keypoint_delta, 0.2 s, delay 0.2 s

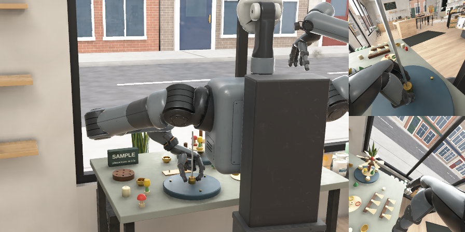R 483 216 1698, 0 100 0, -17 0 99, 96, tips 17 -13 122, 29 106 123, 6 107 125, -18 107 121. L 70 625 1563, 12 91 -40, -96 0 -29, 35, tips 17 -20 123, 26 -72 124, 6 -71 125, -13 -42 61. Base. Camera 670, 0 24 97, 100 -1 0

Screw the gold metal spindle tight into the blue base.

R501500500t500500500 L471500480578500515530499566t499498500i500501500m500500500r500502506 B500500500
